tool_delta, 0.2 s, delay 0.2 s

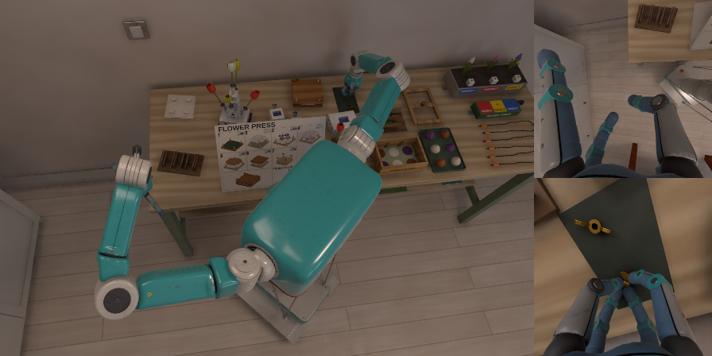R 449 1369 1151, 1 100 0, -49 1 87, 4, tips 0 -8 123, 19 0 124, 0 9 123, -9 0 124. L -335 980 444, -25 94 21, 64 0 76, 24, tips 0 19 123, 94 0 110, 0 -18 123, -96 0 108. Base. Camera 1390, 4 89 45, 100 -4 0

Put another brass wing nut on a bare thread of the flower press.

R503499505500501499496t500506497i489500495m500493496r511500494 L500501500500500500501t500499500i502500498m500499500r500500500 B500500500
